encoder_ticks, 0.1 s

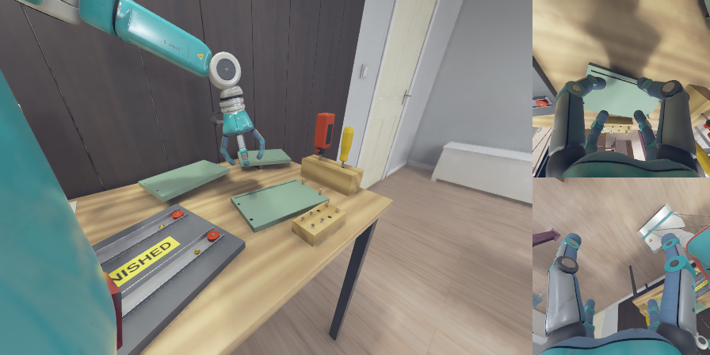R joints 9 147 4 84 -33 104 92, 306 -456 530, 0 0 -100, 0 100 0, 126, tips 0 -73 123, 72 0 123, 0 72 123, -72 0 123. L joints 73 91 -91 103 -79 55 77, 434 450 119, 13 -14 -98, 59 80 -3, 60, tips 0 37 123, 36 0 123, 0 -37 123, -36 0 123. Torso joints 446. Base. Head 46 26. Camera 140 66 290, 63 65 -43, 72 -70 0
2150,3719,2090,3001,1669,3237,3098,126,0,-73,123,72,0,123,0,72,123,-72,0,123,2879,3082,1014,3224,1151,2674,2927,60,0,37,123,36,0,123,0,-37,123,-36,0,123,446,0,0,2048,2569,2340

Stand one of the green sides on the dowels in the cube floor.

2150,3719,2090,3001,1669,3237,3098,126,0,-73,123,72,0,123,0,72,123,-72,0,123,2854,3095,1030,3199,1187,2644,2765,60,0,37,124,36,0,123,0,-37,123,-36,0,123,446,0,0,2048,2568,2340
